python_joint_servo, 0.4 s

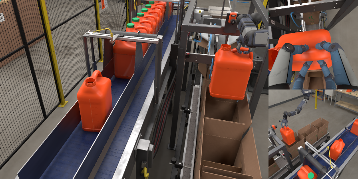R joints -125 60 51 81 -87 73, -277 548 885, -17 34 -93, 85 -43 -31, 36, tips 0 -28 145, 27 -7 145, 0 24 144, -20 10 145. Torso joints 676. Base. Camera 44 -1053 1538, -51 67 -55, 80 60 -1
arm.servo_j([-2.178, 1.049, 0.894, 1.406, -1.517, 1.269])
arm.gripper.move(0.036)
arm.move_thumb(0.000, -0.028, 0.145)
arm.move_index(0.027, -0.007, 0.145)
arm.move_middle(0.000, 0.024, 0.144)
arm.move_ring(-0.020, 0.010, 0.145)
torso.move(0.676)
base.move(0.000, 0.000, 0.000)

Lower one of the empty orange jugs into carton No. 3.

arm.servo_j([-2.157, 0.902, 1.030, 1.016, -1.520, 1.653])
arm.gripper.move(0.021)
arm.move_thumb(-0.001, -0.003, 0.132)
arm.move_index(-0.006, 0.018, 0.123)
arm.move_middle(0.017, -0.008, 0.122)
arm.move_ring(0.014, -0.018, 0.121)
